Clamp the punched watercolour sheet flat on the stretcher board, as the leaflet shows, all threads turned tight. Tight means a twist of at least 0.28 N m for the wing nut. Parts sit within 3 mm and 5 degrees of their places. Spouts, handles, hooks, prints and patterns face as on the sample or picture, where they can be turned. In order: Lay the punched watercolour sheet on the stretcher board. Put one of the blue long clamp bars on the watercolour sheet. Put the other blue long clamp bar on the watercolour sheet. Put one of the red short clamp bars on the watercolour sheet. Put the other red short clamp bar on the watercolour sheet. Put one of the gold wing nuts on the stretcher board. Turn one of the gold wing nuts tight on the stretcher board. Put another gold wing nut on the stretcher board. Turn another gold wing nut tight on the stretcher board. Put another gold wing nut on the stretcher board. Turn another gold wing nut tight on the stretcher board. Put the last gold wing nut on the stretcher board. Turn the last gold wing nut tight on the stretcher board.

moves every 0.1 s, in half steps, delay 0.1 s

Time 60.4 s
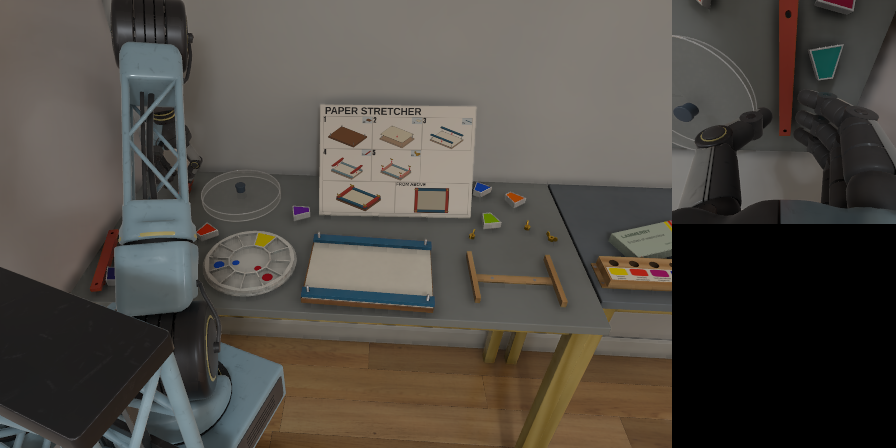C539 R381697552500600499400500505031t500472676i530526678m500526678r470526678e418568459

hold
hold
R499510498
R494520499503500500500
R494534499
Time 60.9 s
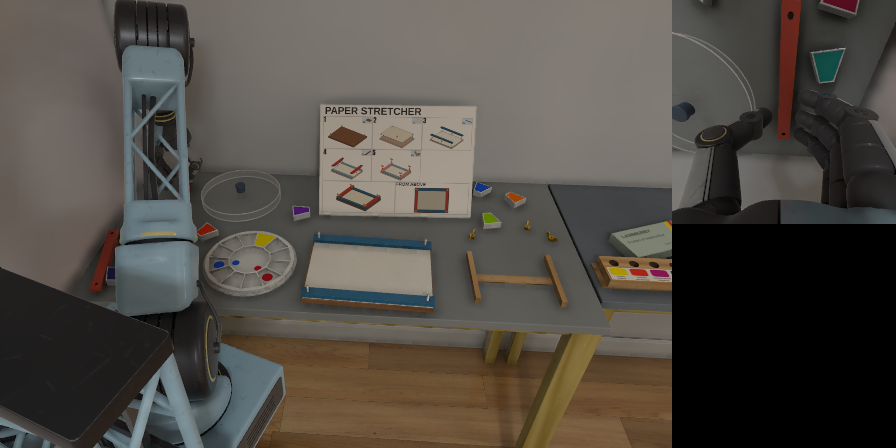C539 R380698552500600500400500505031t500472676i530526678m500526678r470526678e418569459

R494538499
R499540498
R500538500
R502530499
R500522500
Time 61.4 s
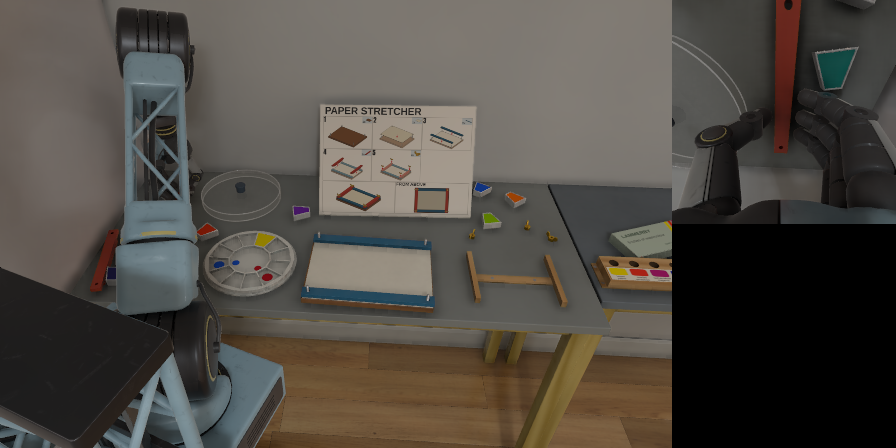C539 R379708552500600500400500505031t500472676i530526678m500526678r470526678e417573462

R500514500
R500508500
R502504499
hold
hold
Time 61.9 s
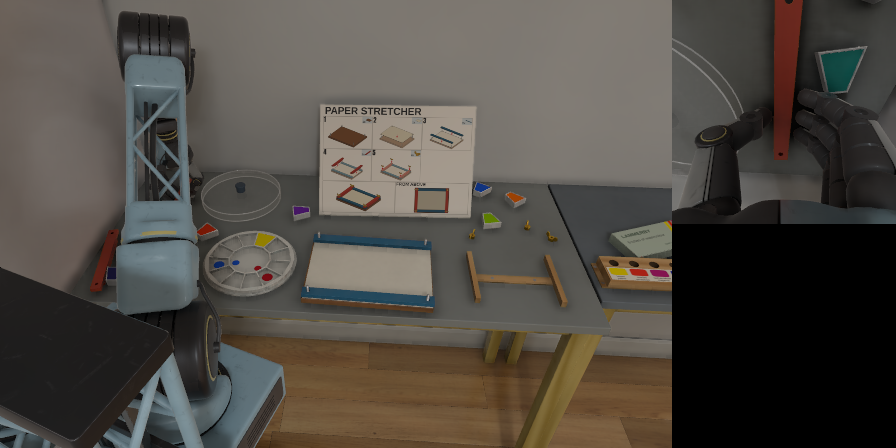C539 R379710552500600500400500505031t500472676i530526678m500526678r470526678e417574463

hold
Rt500503500i500498500m500498500r500497500
Rt500505500i500494500m500494500r500494500
Ri500491500m500491500
Rt500505500i500496500m500496500
Rt500505500i500496500m500496500r500495500
Rt500501500i500501500m500501500r500500501
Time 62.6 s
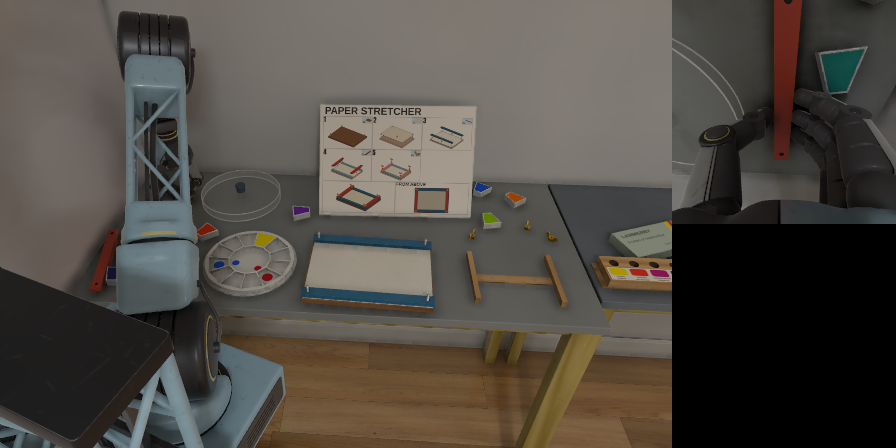C539 R379710552500600500400500505021t500476676i530520678m500521678r470521678e417574463

Rt500504498i500498499m500498499r500498499
Rt500507497i500496499m500496499r500497499
Rt500510496i500494498m500494498r500495498
Rt500509497
hold
hold
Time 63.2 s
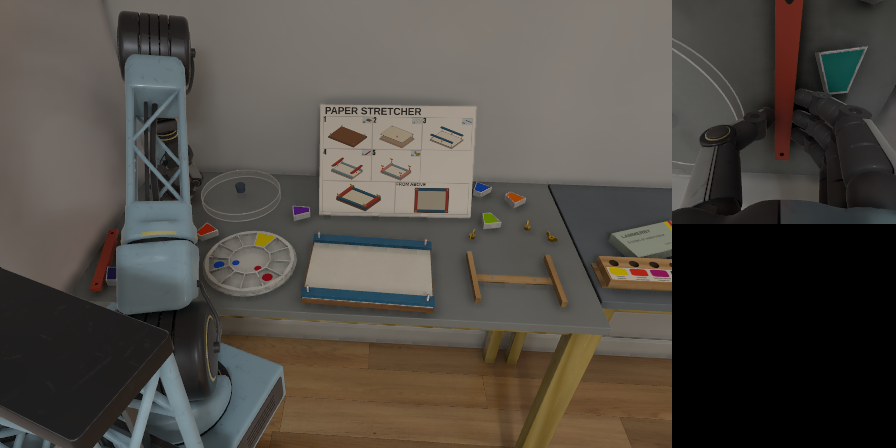C539 R379710552500600500400500505020t500477675i530520678m500520678r470520678e417574463

R500484500
R500466500
R500442500
R503426498
R517410492500502500500
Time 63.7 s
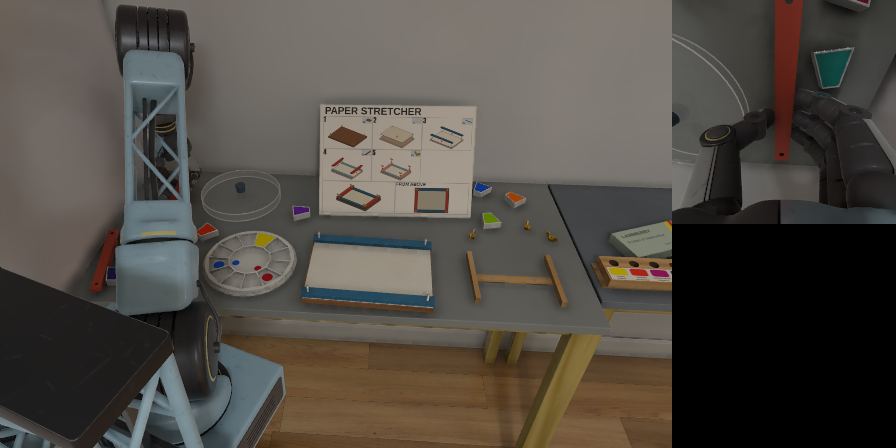C539 R379702552500600501400500505020t500477675i530520678m500520678r470520678e417571461

R535404484
R561418472
R581440462e538440451
R597468452
R601482452499502498500
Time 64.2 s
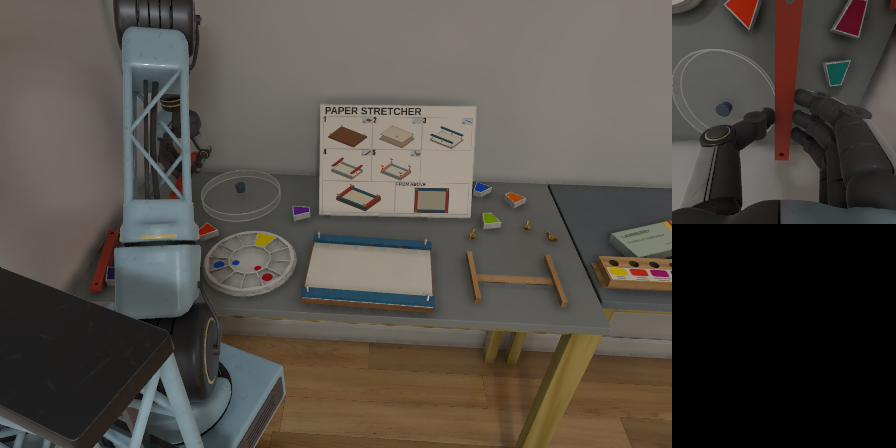C539 R396682544500600501400500505020t500477675i530520678m500520678r470520678e427554447

R606494451
R604498452
R606500451
R604500452
R604500449498502501500
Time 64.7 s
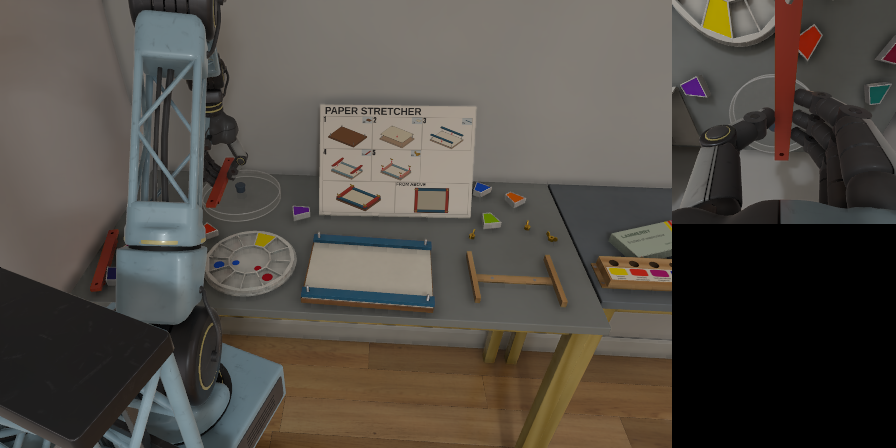C539 R420681533500600501400500506020t500477675i530520678m500520678r470520678e437546439

R603498451
R606498451499502498500
R604498452
R604500449
R606500451
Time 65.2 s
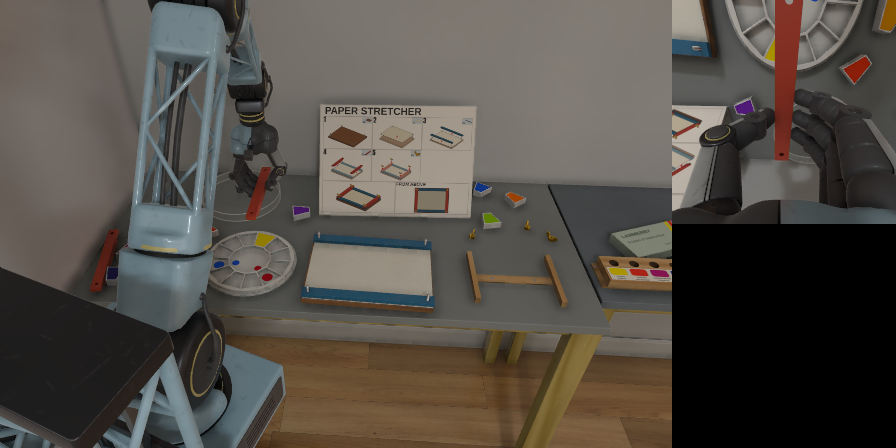C539 R446681520500600501400500507020t500477675i530520678m500520678r470520678e448540429

R606500451499502498500
R604500452
R603498450
R603500450
R604498452500502500500e531494472
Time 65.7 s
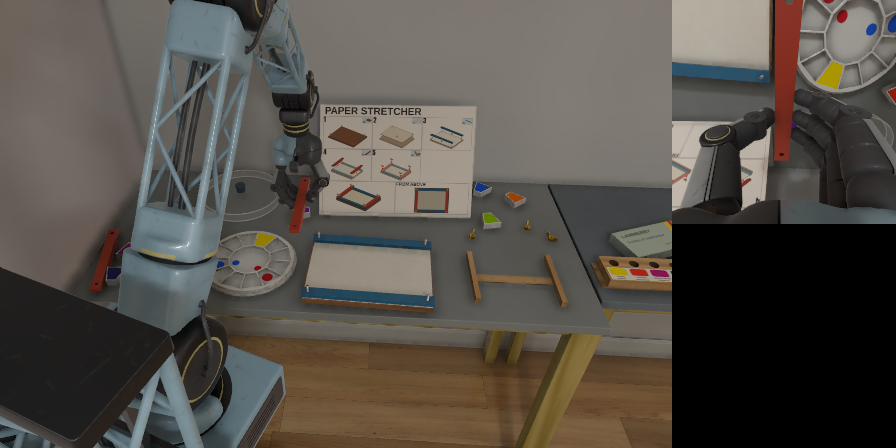C539 R473681508501600501400501508020t500477675i530520678m500520678r470520678e458536421

R603500450e530496473
R603500450
R606500451
R604498452499502498500
R604498452
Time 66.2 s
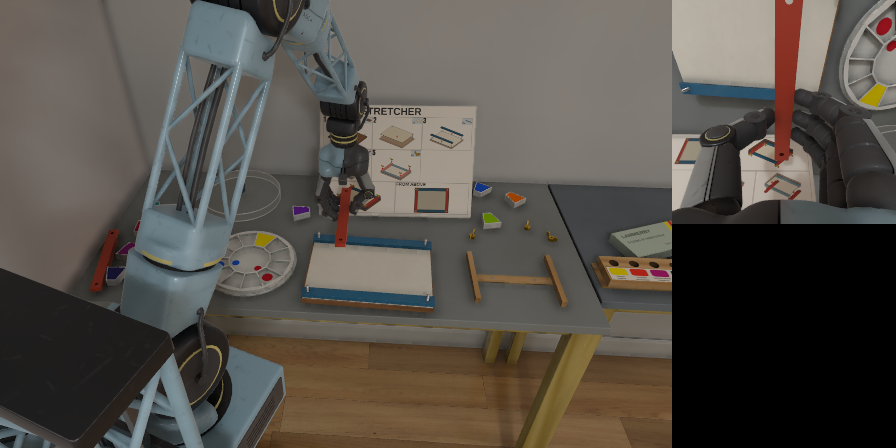C539 R503681494500600501400500509020t500477675i530520678m500520678r470520678e469535412

R603498450
R604500452
R603504451500502500500
R601508452
R601518452
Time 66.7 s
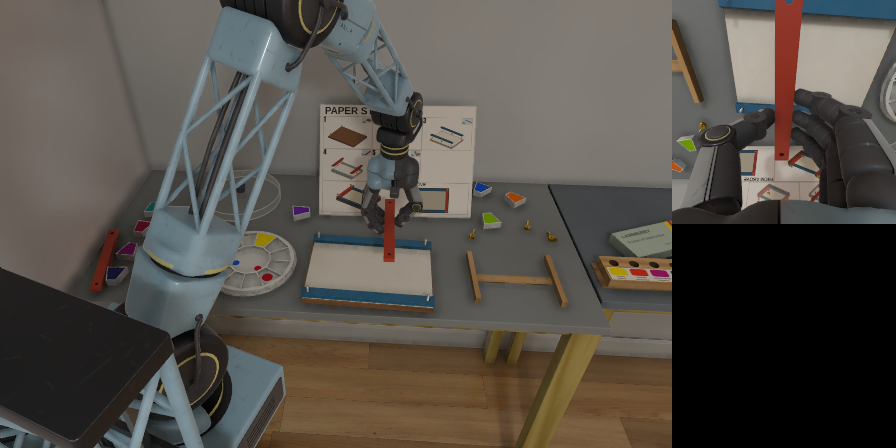C539 R526682483500600501401500510020t500477675i530520678m500520678r470520678e477537408

R595532457
R572550466
R549558478
R522554489499502498500r500494498
R509542496
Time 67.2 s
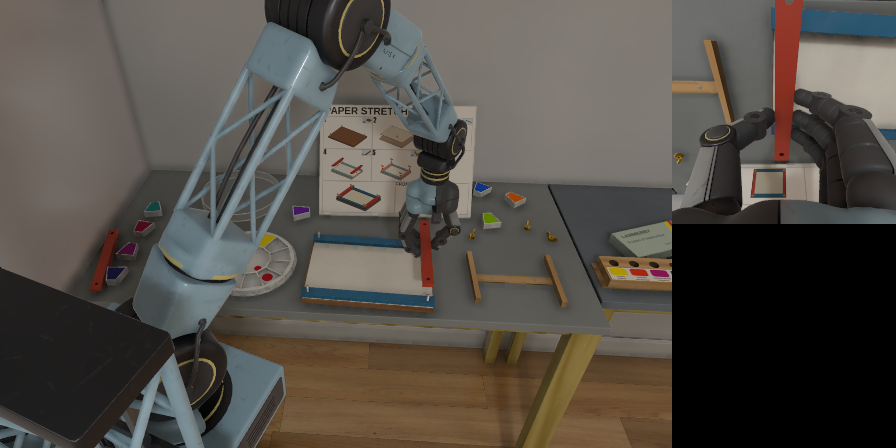C539 R545692474500600501401500511020t500477675i530520678m500520678r470520678e490543407

R500522500
hold
hold
hold
R500500500
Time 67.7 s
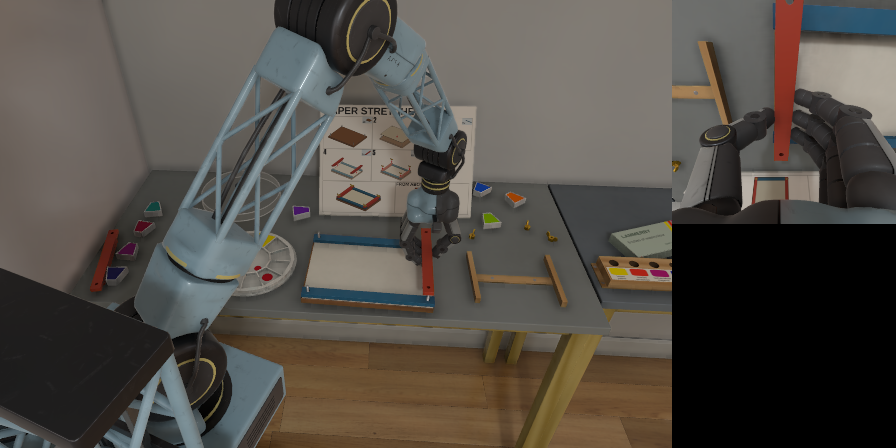C539 R546697474501600500401501511020t500477675i530520678m500520678r470520678e493545409

hold
R502506503
R504512505
R506516505
R505512504500500503500
R501510502
R500510500500500500500
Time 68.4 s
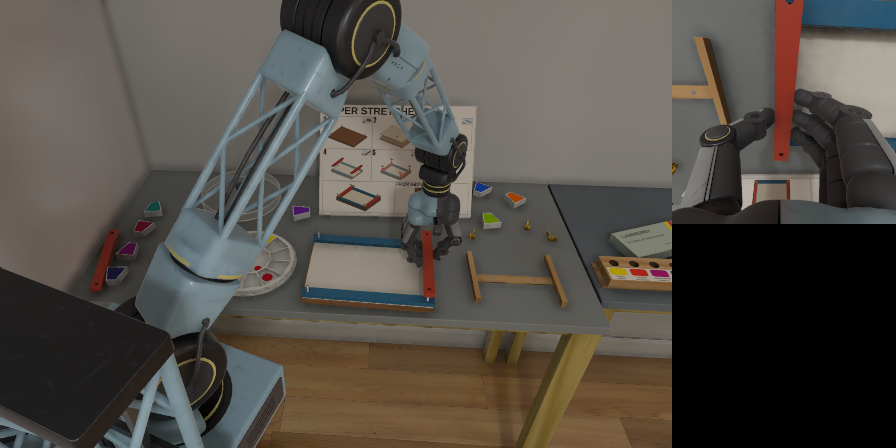C539 R547699475500600500401500511020t500477675i530520678m500520678r470520678e495547411

R500512500
R500512500
hold
R500502500
hold
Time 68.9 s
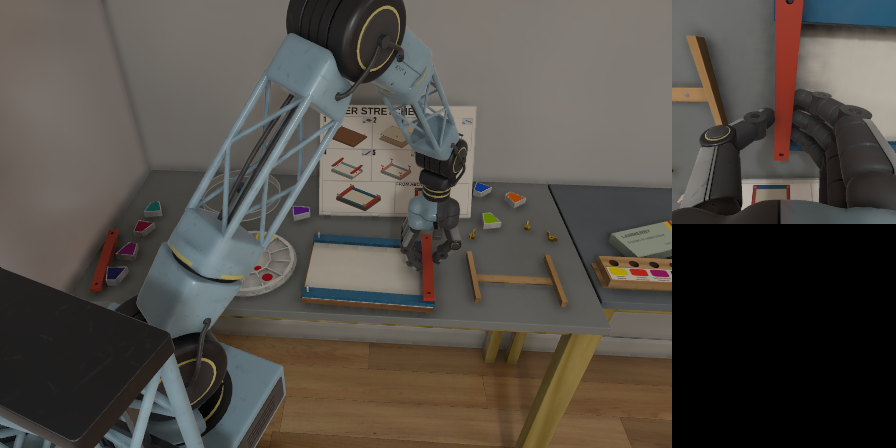C539 R547702475500600500401500511020t500477675i530520678m500520678r470520678e496549412

hold
R500504500e498502507
R500508500e499504508
R500510500e502504509
R500510500
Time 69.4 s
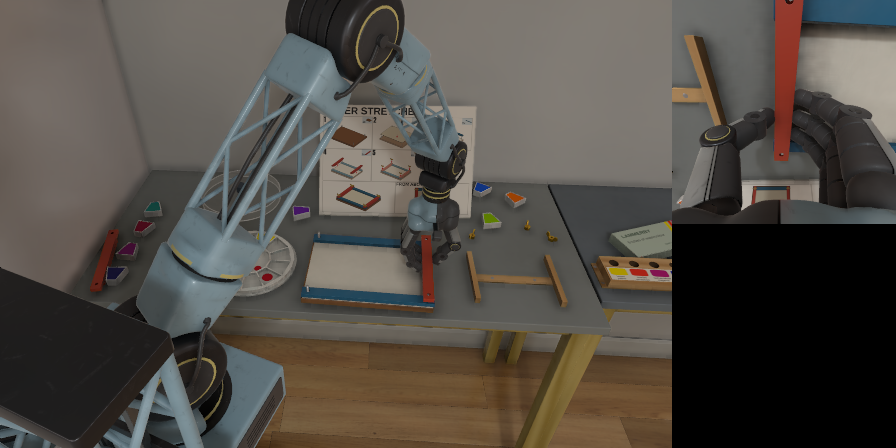C539 R547703475500600500401500511020t500477675i530520678m500520678r470520678e496549413

R500508500
R500506500
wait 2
Rt500506498i500496499m500496499r500496498
R500496500t500502500i500499500m500499500r500499500
R500494500t500499500i500501500m500501500r500501500
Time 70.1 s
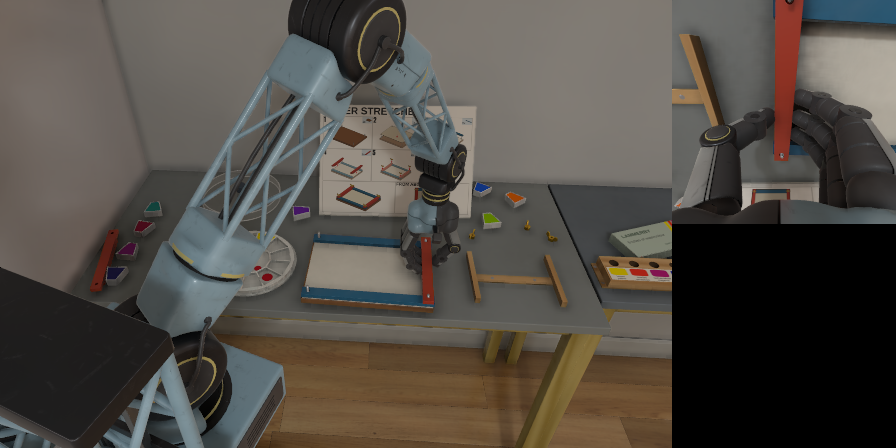C539 R547705475500600500401500511020t500477675i530520678m500520678r470520678e496550414

R500494500
R500488500t500499500i500501500m500501500r500501500
R500480500i500501500m500501500r500501500
R500472500t500497500i500503500m500503500r500503500
R500470500t500494500i500506500m500506500r500506500
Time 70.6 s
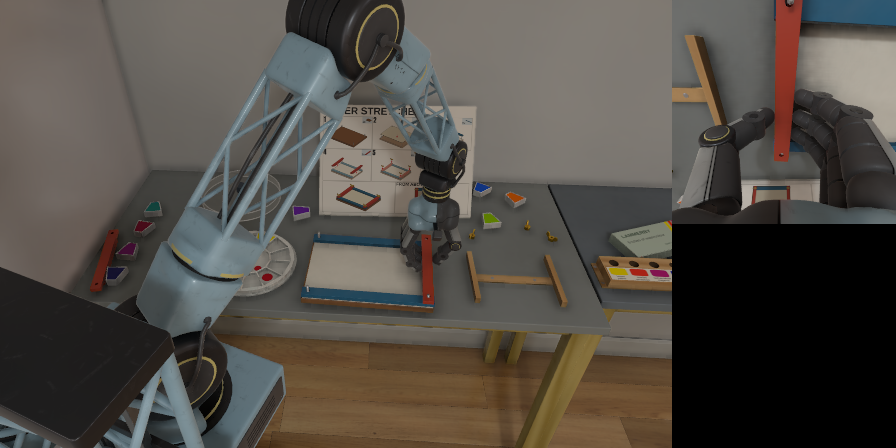C539 R547702475500600500401500511023t500475676i530521678m500522678r470522678e495548413

R500480500
Rt500497500i500504500
R500500500t500499500i500502500m500502500
Rr500501500
R500496500t500502500i500498500m500498500r500498500
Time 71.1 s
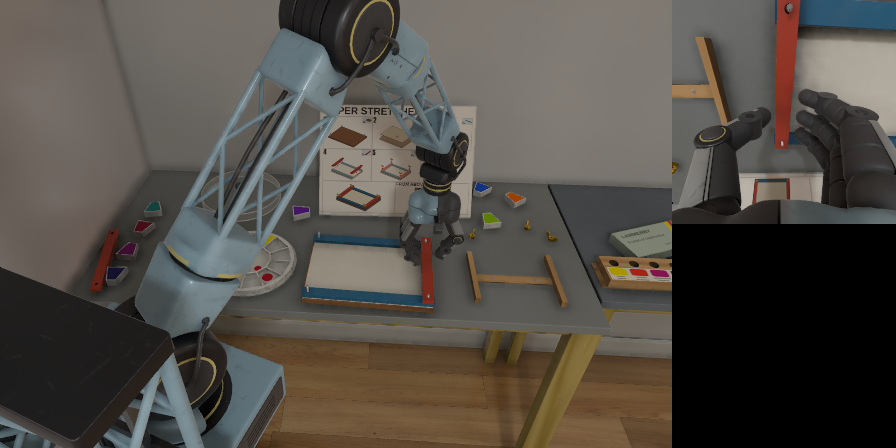C539 R547698475500600500401500511034t500470676i530527678m500527678r470527678e494547411

R500484500t500505500i500494500m500495500r500495500
R497468500t500509500i500491500m500491500r500491500
R489444498505500496500t500505500i500495500m500495500r500495500
R473432498510498493500t500505500i500495500m500495500r500495500
R440436497518498484500t500501500i500499500m500499500r500499500e433440438
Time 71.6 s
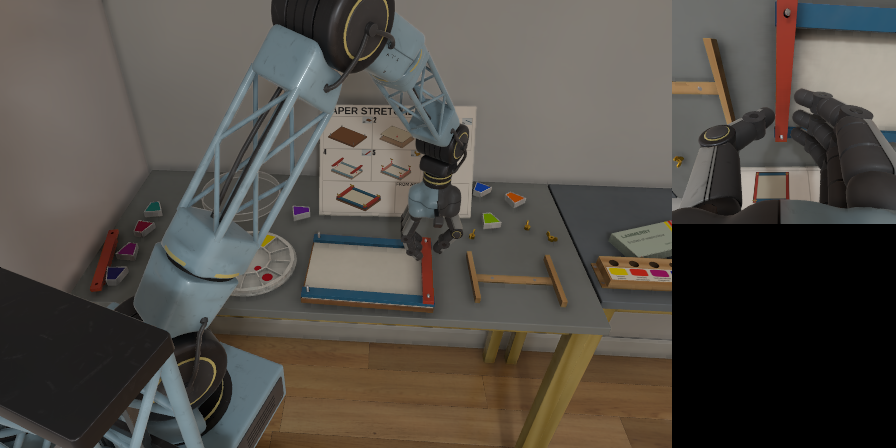C539 R546692475501600501401501511021t500476676i530521678m500521678r470521678e491543408

R406452498524496479500t500507498i500496499m500496499r500496499
R385472496524496482500t500501500i500499500m500499500r500499500
R379486498522494489500t500502500r500499500
R380498500518494494500t500509497i500495499m500495499r500495499
R382500499518494497500t500500501i500499500m500499500r500499500
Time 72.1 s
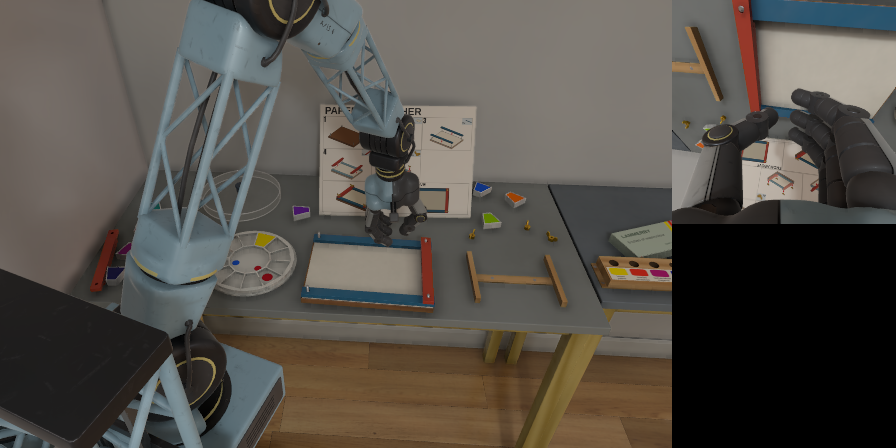C539 R523681475514597520401513510015t500480675i530518678m500518678r470519678e470529394

R380500500513496500500t500503499i500498499m500499499r500498499
R383502500508496504500t500497502i500501501m500501501r500501501
R381502501503494508500t500498501
R383500500500494510500
R383500500501494512500
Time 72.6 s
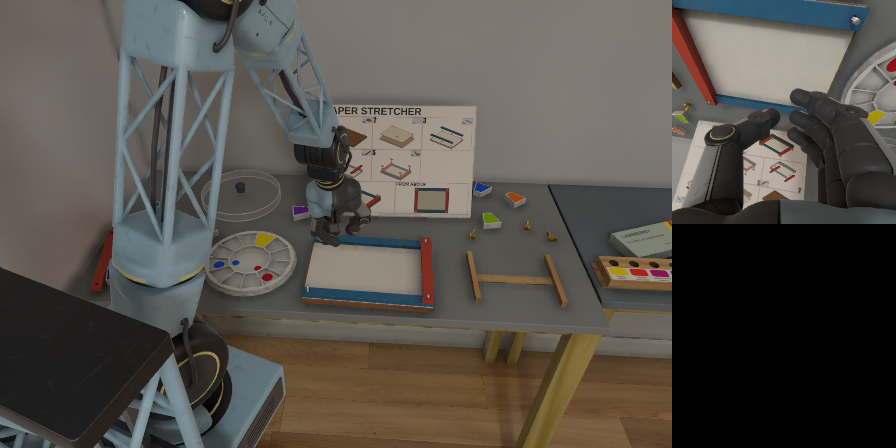C539 R493681475513594530401512507012t500482676i530517678m500517678r470517678e456524389

R382500503501494512500
R382500503501494512500
R382500503501494512500
R384502502501494512500
R381502501501492512500
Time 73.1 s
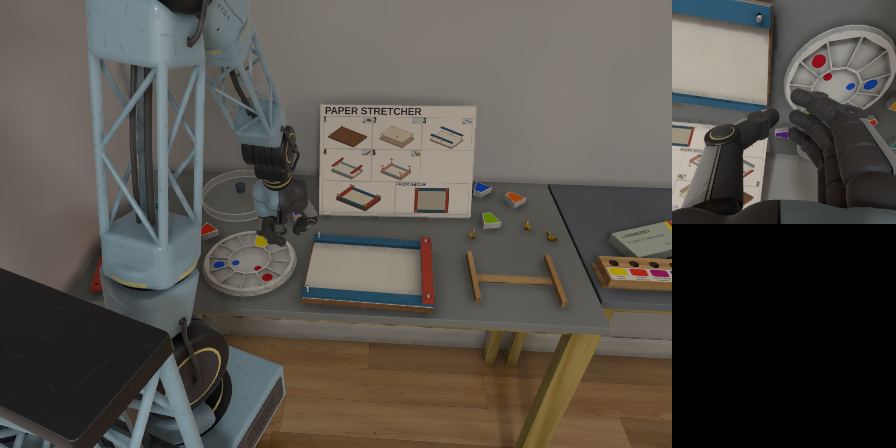C539 R460681475503595532400502502013t500481676i530517678m500517678r470517678e446521385

R381500501501492512500
R382500503501494512500
R382502503501494512500
R381502504500494513500
R382500503500494513500
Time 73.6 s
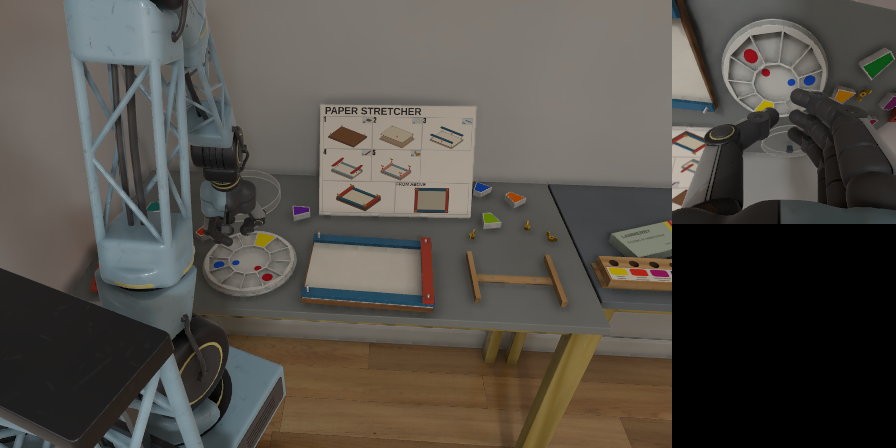C539 R432681476494594532400495497013t500481676i530517678m500517678r470517678e441521386

R381500504500492513500
R381502504500492513500
R381502504498494511500
R381500504498494511500
R381500504496494511500
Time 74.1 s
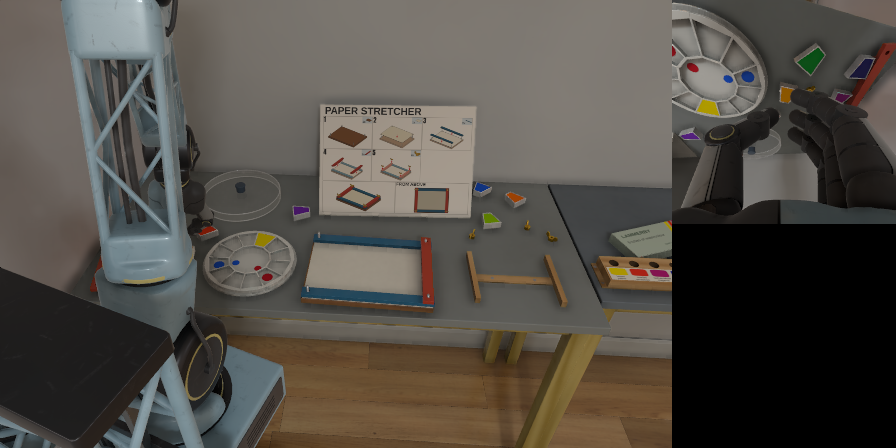C539 R399681476483594531402485491013t500481676i530517678m500517678r470517678e435522392

R382502503492494509500
R381502504489492506500
R381508504484492502500e476522565
R386516505482494499500e473530578
R405530506482494496500e465536584
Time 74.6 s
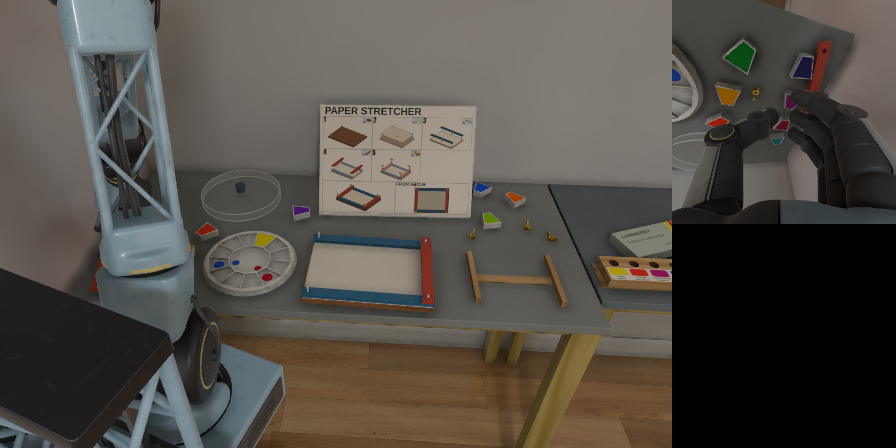C539 R371681476477595522403480487013t500481676i530517678m500517678r470517678e429525401

R424542505481494494500e458538581
R455544504476494488500e466542581
R481538504472494486500e476544575
R495522504480496490500e489530548
Re496512518
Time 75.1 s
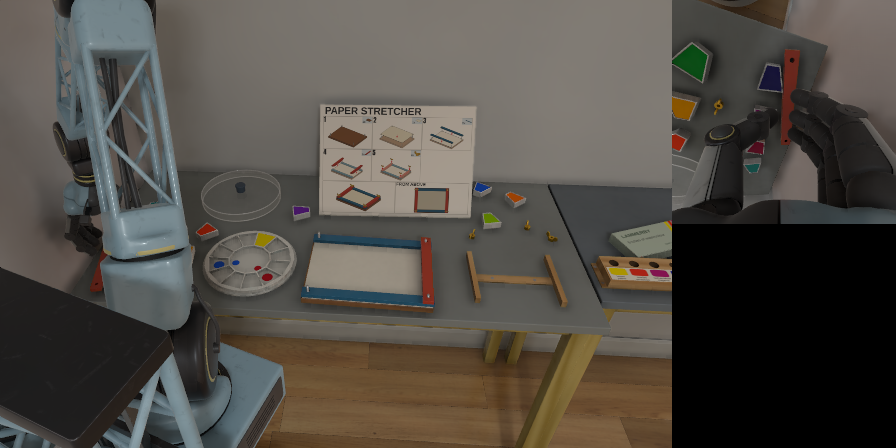C539 R355691477485599502402485486013t500481676i530517678m500517678r470517678e420535422

hold
hold
R494510502
R490522503
R482534503502500499500
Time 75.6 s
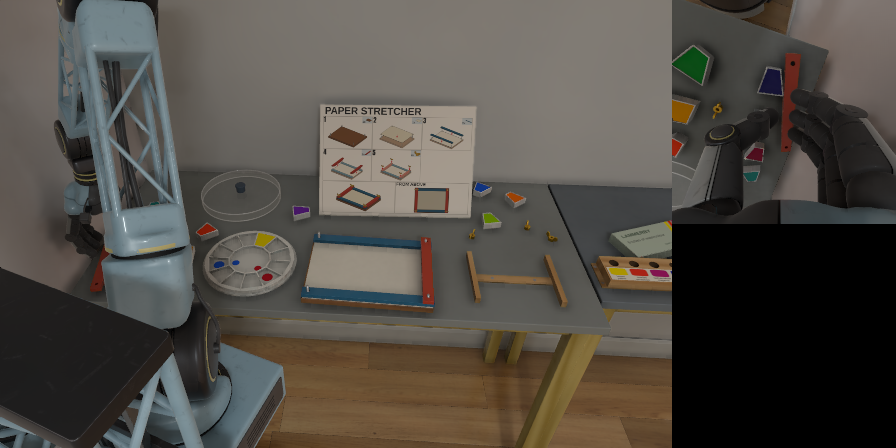C539 R354693477487599498402486486013t500481676i530517678m500517678r470517678e418538426

R481540504
R478540504
R482538503
R488530501
R497522500
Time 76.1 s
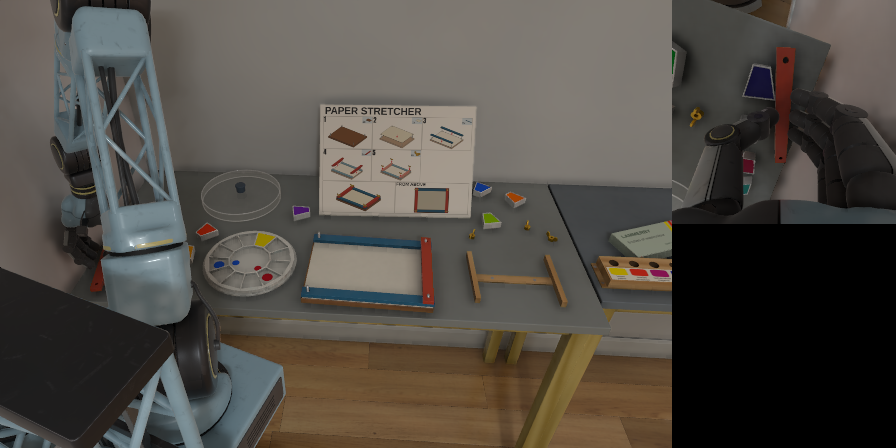C539 R349703478487599498402487486013t500481676i530517678m500517678r470517678e412543433

R500512500
R500508500
hold
R502502499
hold
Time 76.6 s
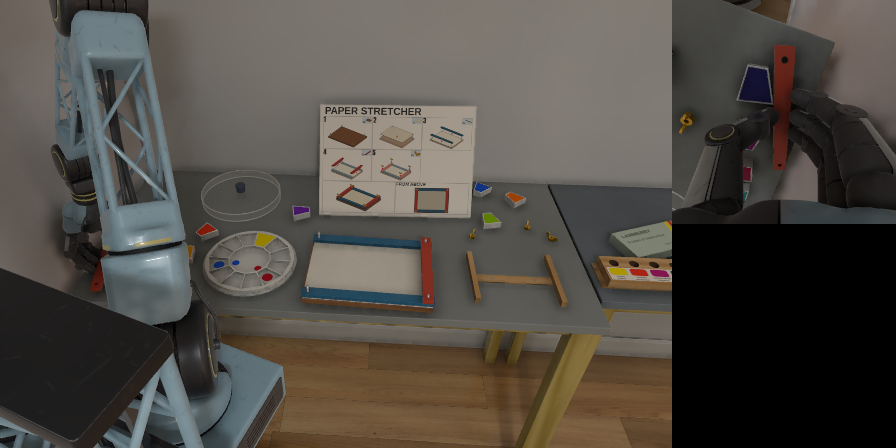C539 R349706478487599499402487486013t500481676i530517678m500517678r470517678e412544434

hold
Rt500501500i500497500m500498500r500497500
Rt500505500i500494500m500495500r500494500
Rm500495500
Ri500494500m500494500r500494500
Rt500505500i500499499m500494500r500499499
Rt500506500m500499499
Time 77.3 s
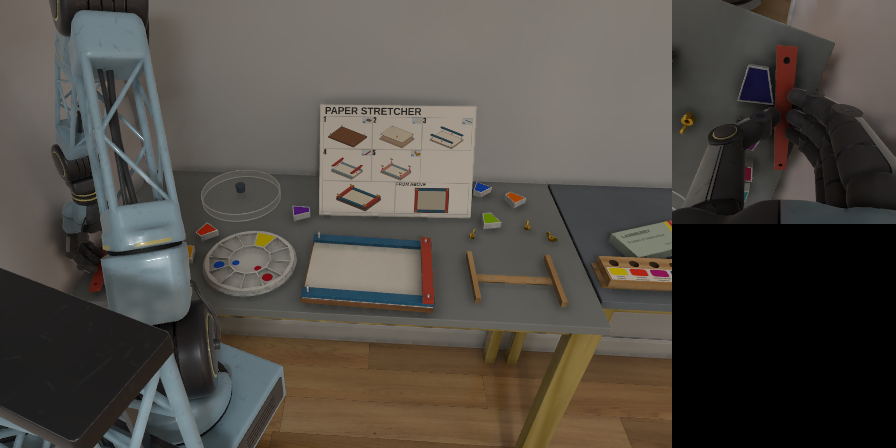C539 R349706478487599499402487486006t500484676i530513679m500513679r470513679e412544434

hold
Rt500502499i500498499m500496498r500498499
Rt500508496i500493498m500491498r500493498
Rt500515492i500489496m500487496r500490496
Rt500520490i500487495m500485494r500487495
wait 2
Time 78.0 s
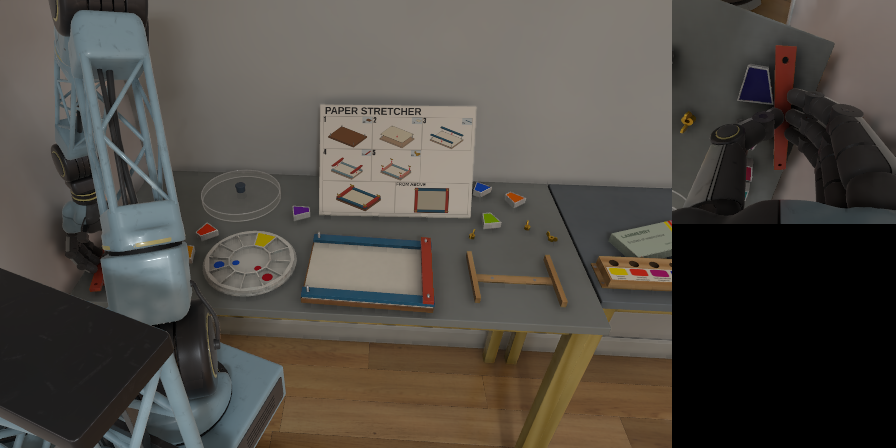C539 R349706478487599499402487486001t500488675i530512678m500512679r470512678e412544433

R500500500
R500498500
R500490500
R500482500
R500474500
R500474500
R502482499
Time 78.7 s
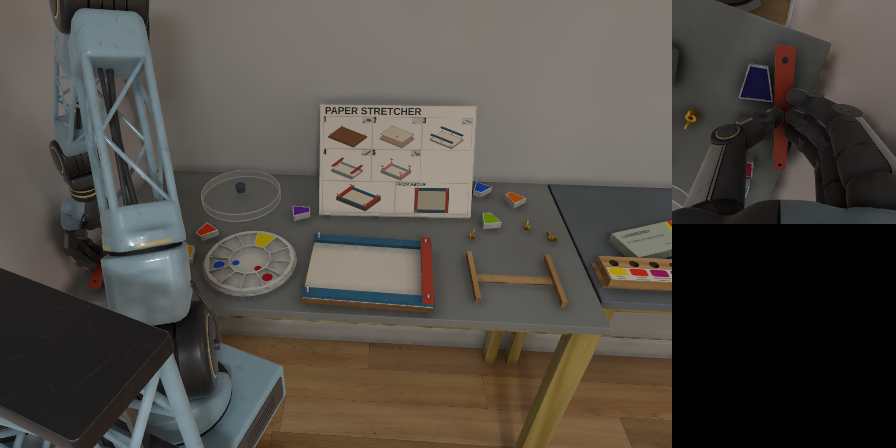C539 R349703478487599499402487486001t500488675i530512678m500512679r470512678e413543432

hold
hold
hold
R503488500
R504476499
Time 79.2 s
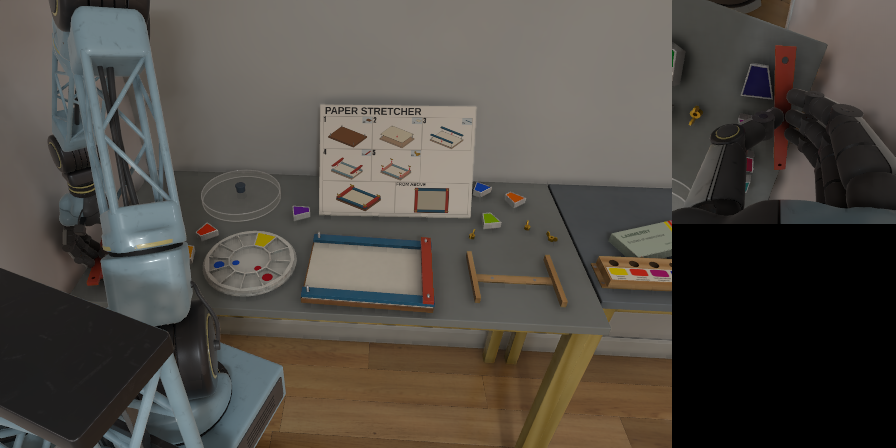C539 R349700478487599499402487486001t500488675i530512678m500512679r470512678e414541430

R509458498
R515448496
R535444496499502498500
R561448494499504498500
R585460494500506497500
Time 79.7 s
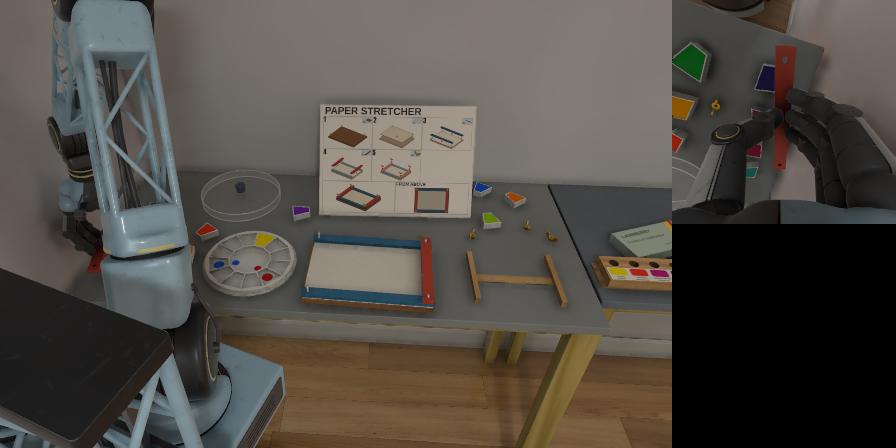C539 R356688477488599499402488487001t500488675i530512678m500512679r470512678e421534421

R602474493500504497500
R611486492499504496500
R614494492498506497500
R614498492498506497500
R612500493499506496500
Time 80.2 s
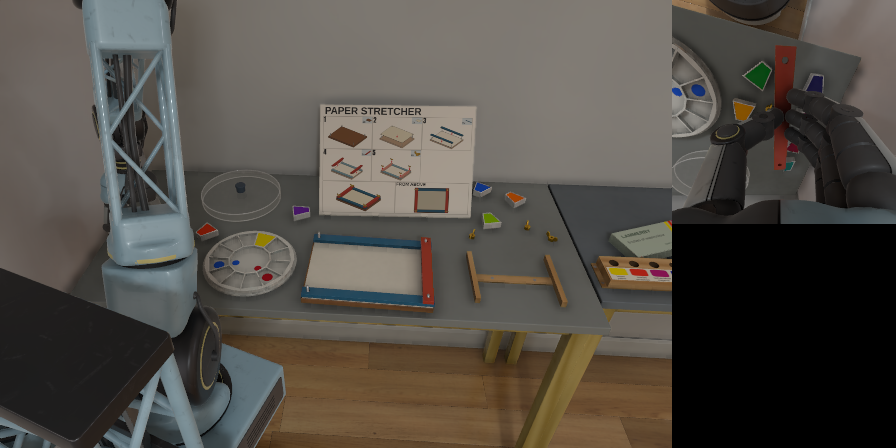C539 R384684476490599499401489492001t500488675i530512678m500512679r470512678e432528410

R614500492499506496500
R614500492499506496500
R615500494499506496500
R614500492499504496500
R611500492499504496500
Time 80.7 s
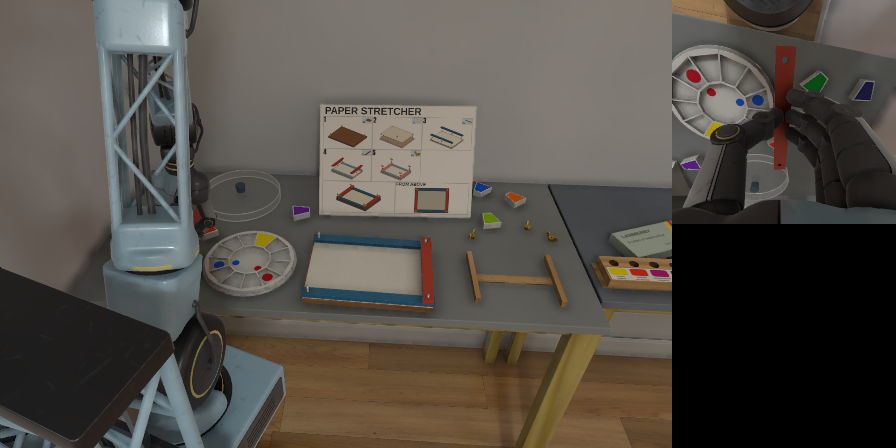C539 R410684474492600499400492497001t500488675i530512678m500512679r470512678e439526404

R612500493499506496500
R614500492499506496500
R614498492500506497500
R614498492502506496500
R612500493501506494500
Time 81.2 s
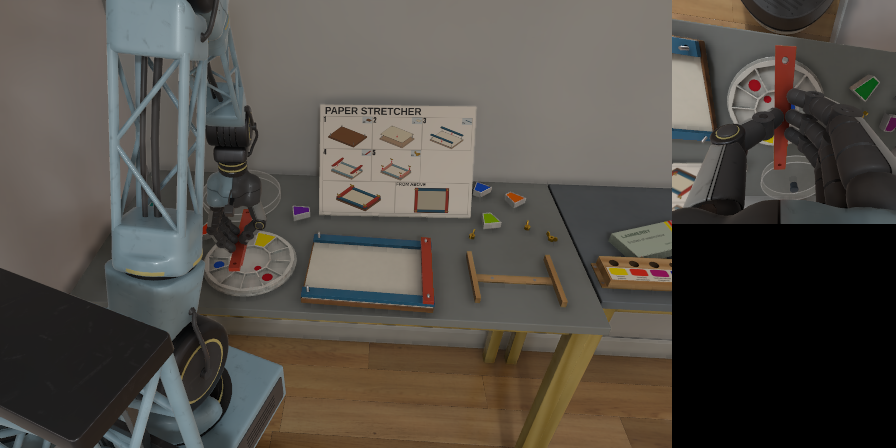C539 R440684472494600499400494501001t500488675i530512678m500512679r470512678e447525399

R611502495499506496500
R611504494499506496500
R602508493
R591514492501504494500
R572524496501506494500
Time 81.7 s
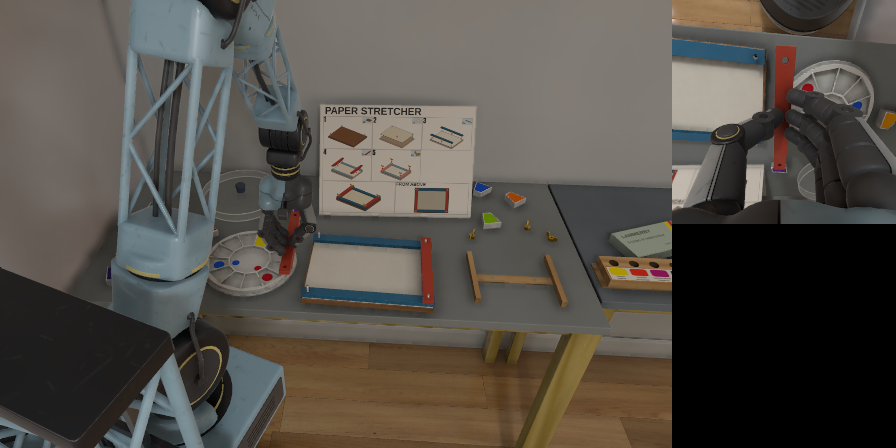C539 R467685470496600500400496506001t500488675i530512678m500512679r470512678e455526397

R553530498501506494500
R529532498500506497500
R514526499500506497500
R503516498500504497500
hold
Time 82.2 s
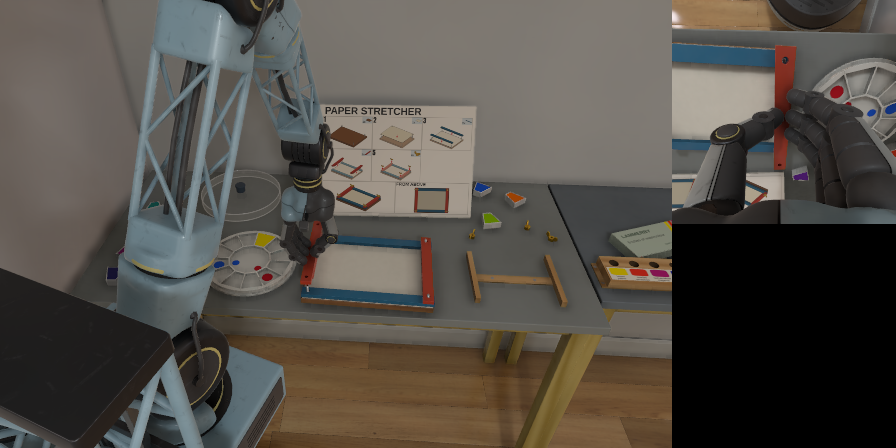C539 R477692470499600500401499511001t500488675i530512678m500512679r470512678e461529402

hold
hold
R501504502
R502508503
R502510503
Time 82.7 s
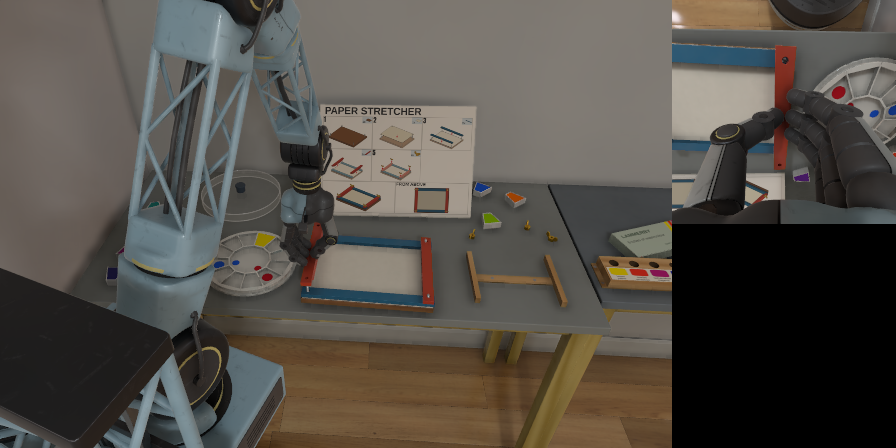C539 R477693470500600500401500511001t500488675i530512678m500512679r470512678e461529403

R501510502
R500510500
R500510500
R500512500
R500512500
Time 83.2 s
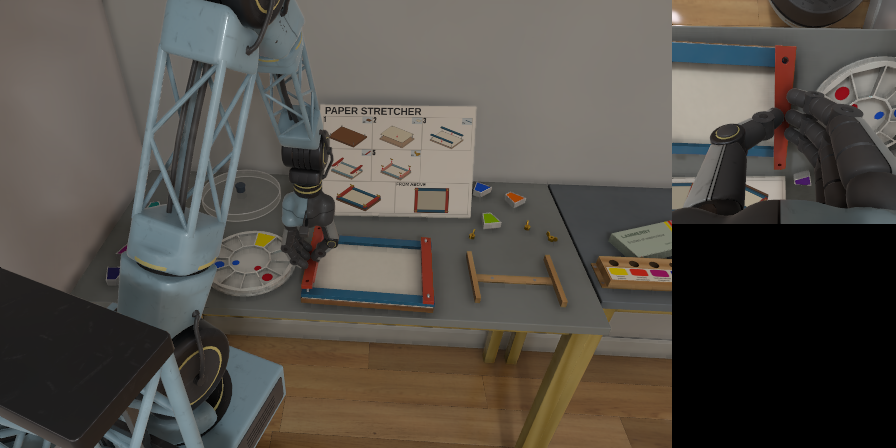C539 R478696470500600500401500511001t500488675i530512678m500512679r470512678e462531405

R500508500
hold
hold
R500490500
R500482500
R500478500
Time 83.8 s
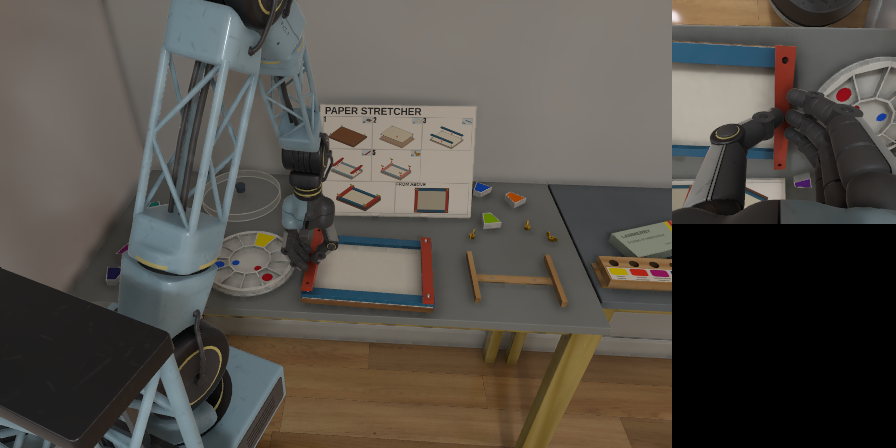C539 R477697470500600500401500511001t500488675i530512678m500512679r470512678e463531406

R500480500
R500488500
R500494500
hold
hold
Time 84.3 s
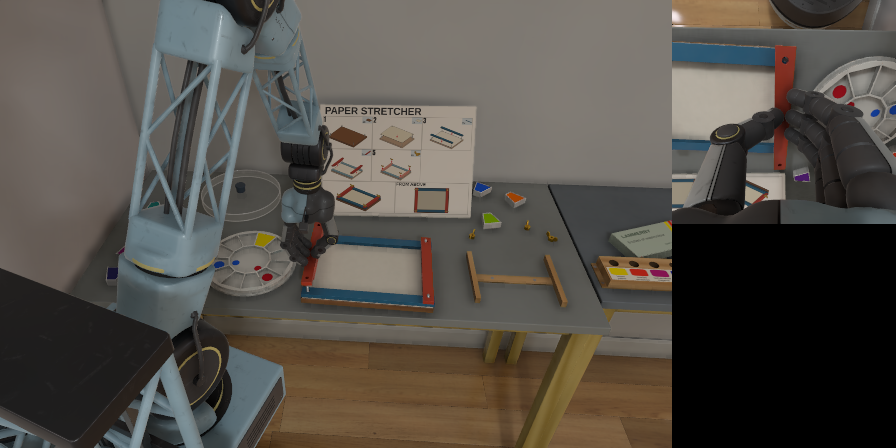C539 R477693470500600500401500511001t500488675i530512678m500512679r470512678e461529403

R500502500498500501500
R500504500497498502500
R501508502
R500510500497500500500
R500510500
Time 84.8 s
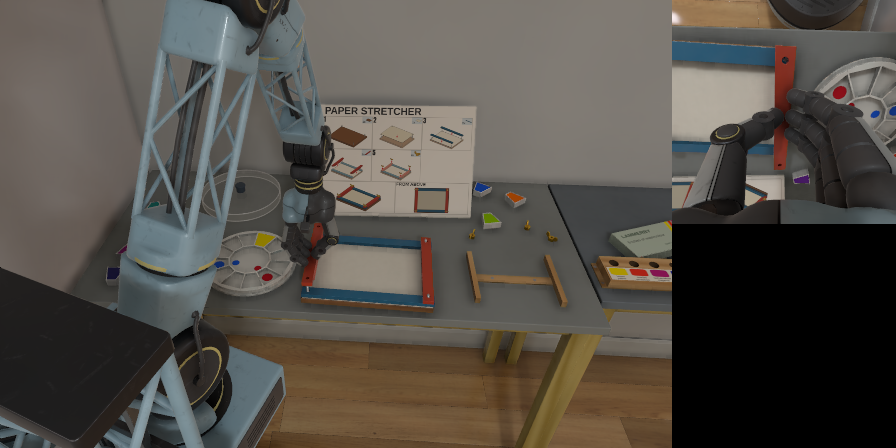C539 R478694470499600498401499510001t500488675i530512678m500512679r470512678e463531405

R500510500
R502512499
R502512499
R500508500
hold
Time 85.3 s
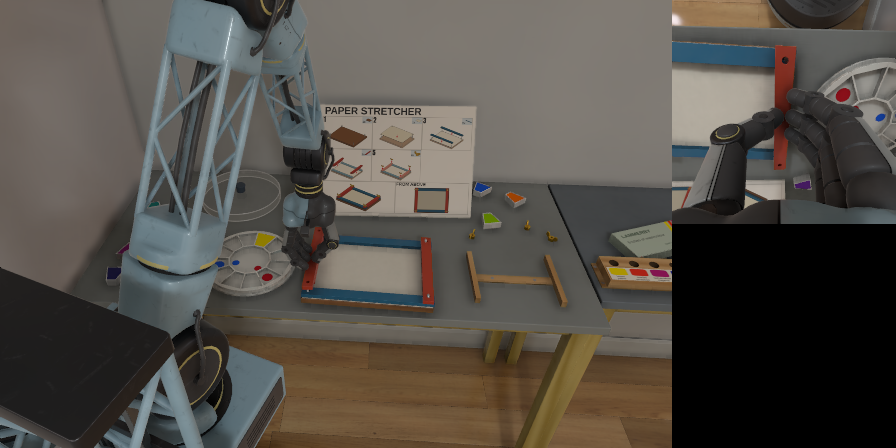C539 R478697470499600498401499510001t500488675i530512678m500512679r470512678e463532407

hold
R500492500
R500482500
R500476500
R500478500
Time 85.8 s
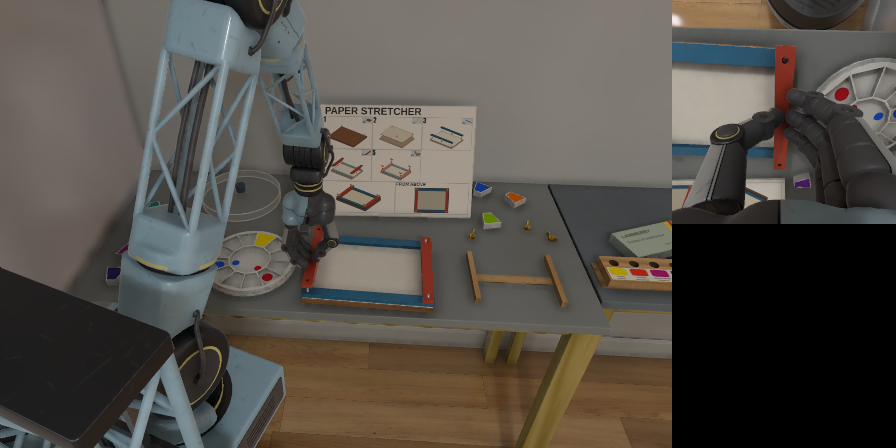C539 R478695470499600498401499510001t500488675i530512678m500512679r470512678e463531406

R500486500
hold
hold
hold
R500506500501500502500
R500510500503500500500
